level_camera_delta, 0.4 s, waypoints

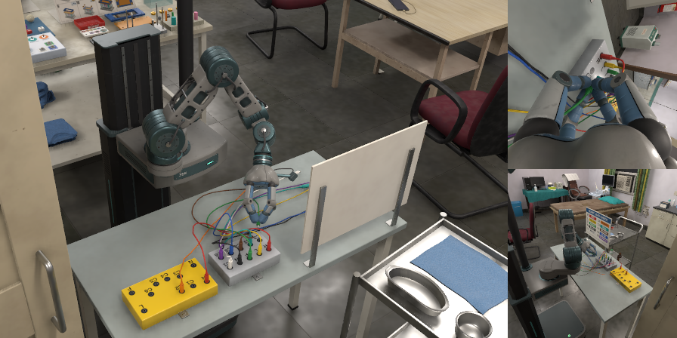R 72 1206 1373, -4 64 -76, -73 -54 -42, 7, tips 0 -15 157, 11 0 156, 0 11 156, -16 0 157. Base. Camera 1289, 3 60 80, 100 -5 0

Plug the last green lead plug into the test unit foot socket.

R435447496520501514493t500519488i474500482m500473482r529500481 B500500500
